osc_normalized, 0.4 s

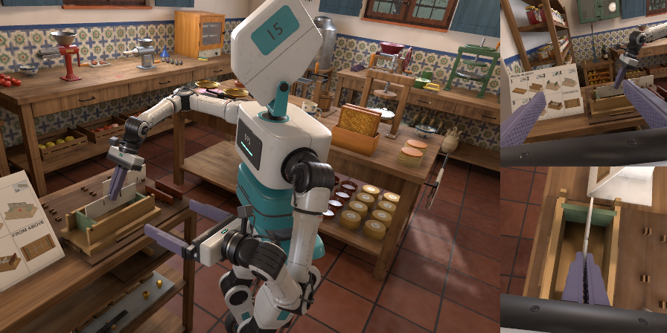R 553 -200 136, 38 26 -89, 59 -81 1, 3. L 420 257 349, 56 -82 -9, -82 -57 -2, 128. Base. Camera 539 938 853, -36 -81 -46, -93 35 10

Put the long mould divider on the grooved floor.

[-0.002, -0.003, -0.217, 0.006, -0.009, 0.000, 1.00, 0.000, 0.000, 0.000, 0.000, 0.000, 0.000, -1.00, 0.000, 0.000, 0.000]
